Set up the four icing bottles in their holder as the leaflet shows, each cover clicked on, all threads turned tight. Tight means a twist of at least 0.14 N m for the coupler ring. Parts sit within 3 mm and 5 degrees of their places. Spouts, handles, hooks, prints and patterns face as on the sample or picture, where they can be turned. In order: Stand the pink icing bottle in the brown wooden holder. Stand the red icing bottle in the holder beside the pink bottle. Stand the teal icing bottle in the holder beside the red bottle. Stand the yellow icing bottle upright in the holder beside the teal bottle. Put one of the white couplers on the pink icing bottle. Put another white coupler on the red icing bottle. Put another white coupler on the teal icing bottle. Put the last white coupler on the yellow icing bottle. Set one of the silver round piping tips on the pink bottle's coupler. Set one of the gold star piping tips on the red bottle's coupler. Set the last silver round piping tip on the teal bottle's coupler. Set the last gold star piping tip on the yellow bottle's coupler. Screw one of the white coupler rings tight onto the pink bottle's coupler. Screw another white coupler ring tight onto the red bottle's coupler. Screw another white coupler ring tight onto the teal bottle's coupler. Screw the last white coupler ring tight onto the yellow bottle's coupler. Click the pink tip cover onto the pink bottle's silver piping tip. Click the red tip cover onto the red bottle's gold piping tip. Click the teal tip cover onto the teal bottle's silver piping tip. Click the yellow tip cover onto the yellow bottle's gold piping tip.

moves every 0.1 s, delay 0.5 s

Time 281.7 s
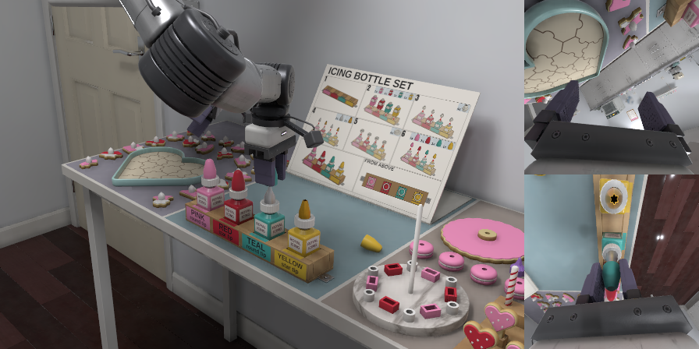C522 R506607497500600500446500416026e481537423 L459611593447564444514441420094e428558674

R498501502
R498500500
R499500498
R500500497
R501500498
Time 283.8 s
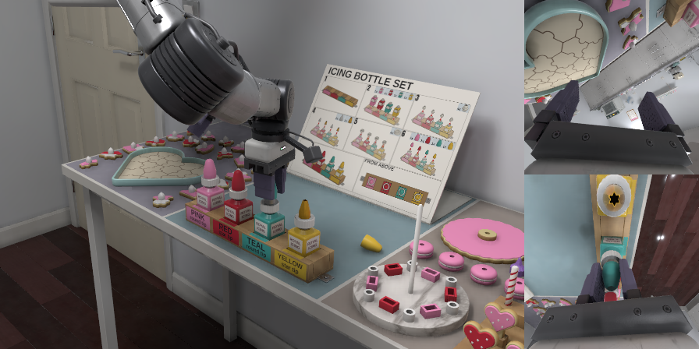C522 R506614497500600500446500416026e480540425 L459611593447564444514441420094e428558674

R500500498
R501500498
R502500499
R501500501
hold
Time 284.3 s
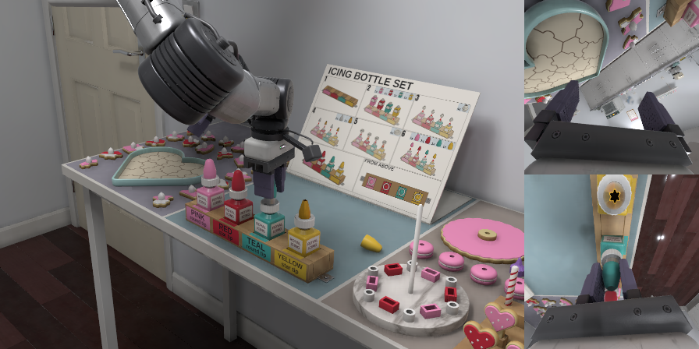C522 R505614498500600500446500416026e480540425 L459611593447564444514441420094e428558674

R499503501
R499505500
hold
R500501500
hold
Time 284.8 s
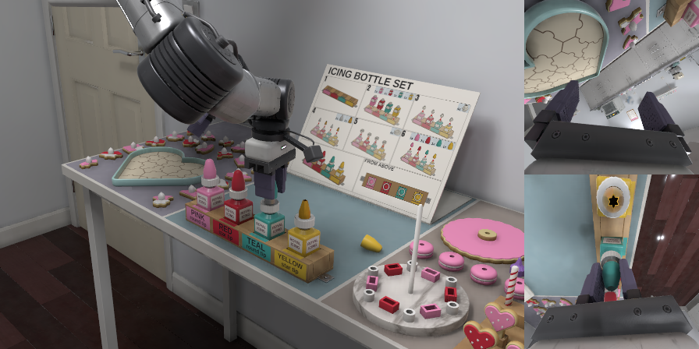C522 R506614497500600500446500416026e480540425 L459611593447564444514441420094e428558674

hold
R500504500
R500508500
R500510500
R500509500
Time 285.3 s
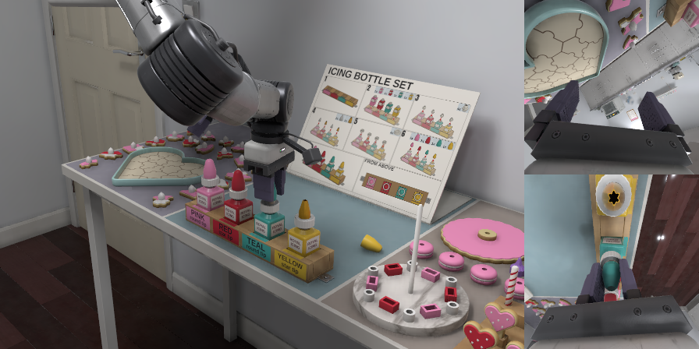C522 R506615497500600500446500416026e480541425 L459611593447564444514441420094e428558674

R500510500
R500511500
hold
hold
hold
R499505500
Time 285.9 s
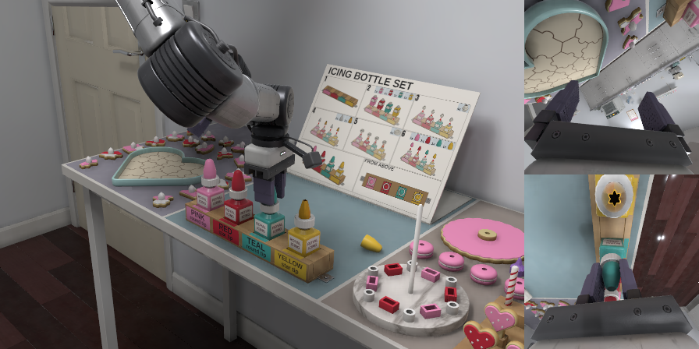C522 R506617497500600500446500416027e480542426 L459611592447564444514441420094e428558674

R499503500
R500501500
R500500500
hold
hold
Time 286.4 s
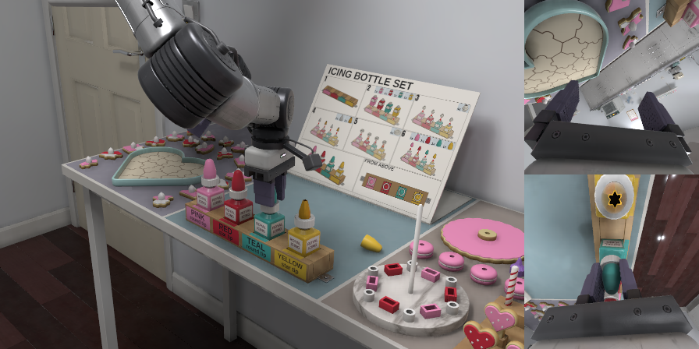C522 R506618497500600500446500416026e480542426 L459611592447564444514441420094e428558674

R500499500500500500516
hold
hold
R500500500
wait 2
R499495500
R499485500
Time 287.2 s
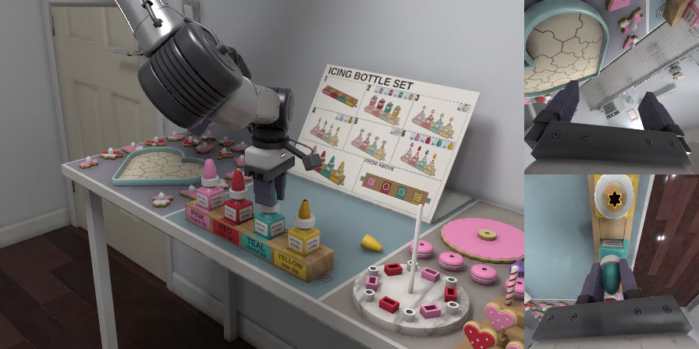C522 R506618497500600500446500416029e480542426 L459611593447564444514441420094e428558674

R505475500500499501500
R515468499499499503500
R528478500498499505500
R541500500498499507500
R547519500500499508500
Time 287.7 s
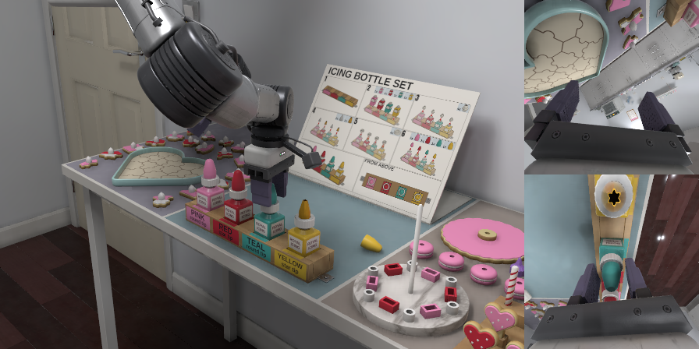C522 R505615497500600500446500416042e480541425 L459611593447564444514441420094e428558674

R547527500502500508500
R546530500504501508500
R546531500506502507500
R546531501507503505500
R545531501508504503500
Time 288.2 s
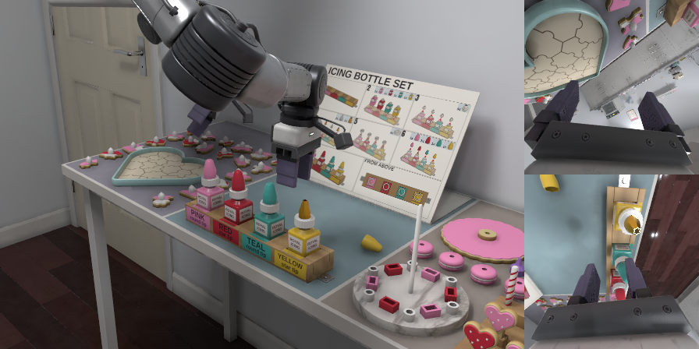C522 R522610497490599498448493415042e490537430 L459611593447564444514441420094e428558674

R541528501507503502500
R532523500505502501500
R521515500
R511509499501501499500
hold
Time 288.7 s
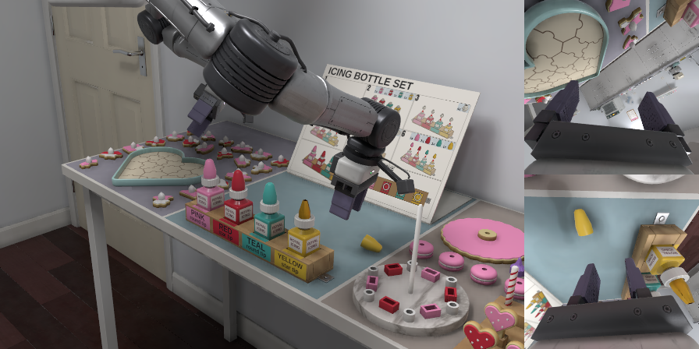C522 R547626497478597510445496417042e500544447 L459611593447564444514441420094e428558674

hold
hold
hold
hold
hold
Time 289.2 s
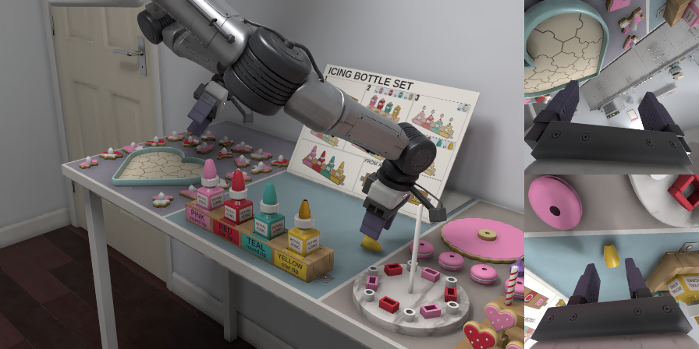C522 R557633497478596516443500418042e504547459 L459611593447564444514441420094e428558674

R500511500
R500521500500499500500
R499523501
R500517500
R501509500
R500503500
hold
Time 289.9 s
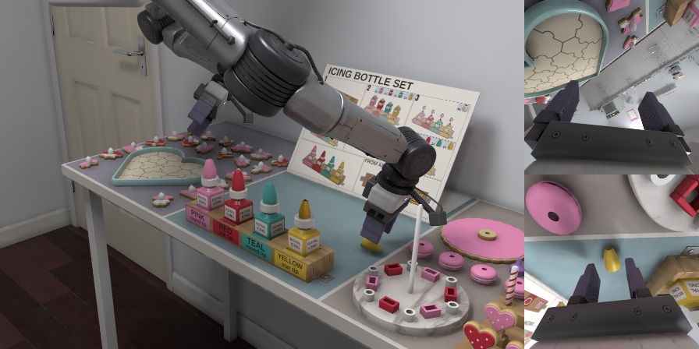C522 R557638497478596515443500418042e504549462 L459611593447564444514441420094e428558674

hold
R500500500500500500475
hold
hold
hold
hold
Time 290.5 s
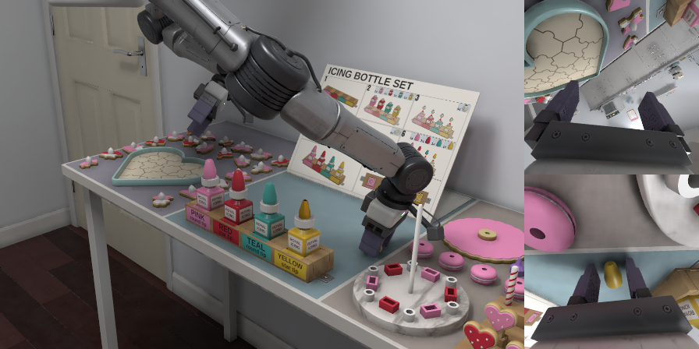C522 R557642497478596515443500418042e504551466 L459611593447564444514441420094e428558674

hold
R500498500
R500488500500501501500
R500475500501503502500
R498458499506513505500
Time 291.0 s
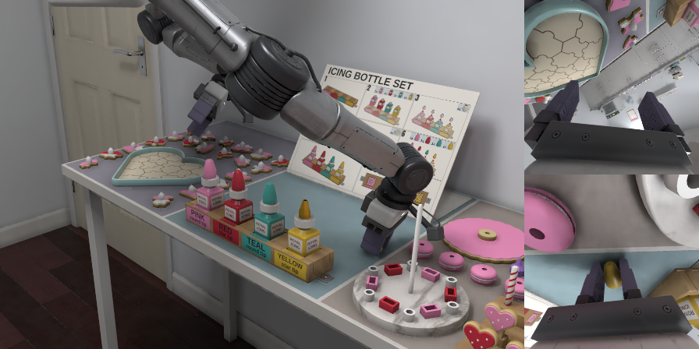C522 R557642497478596515443500418026e504551466 L459611593447564444514441420094e428558674

R494445500511524510500
R489443498514533515500
R485448498516538519500
R481458496517540523500
R479467495516540525500
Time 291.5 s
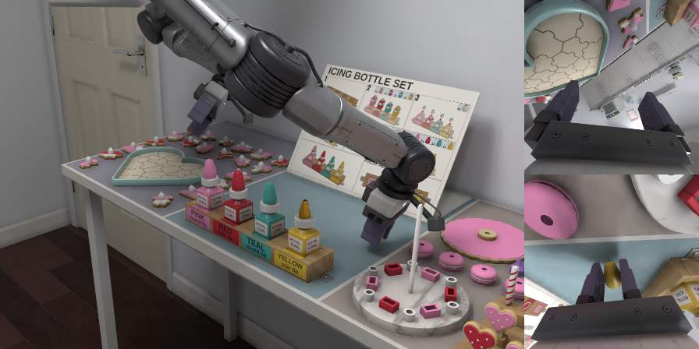C522 R556632498476595520437501423026e503548457 L459611593447564444514441420094e428558674

R478476494515539528500
R479482494515537529500
R480487493515536531500
R481490493514534532500
R483493493515533534500
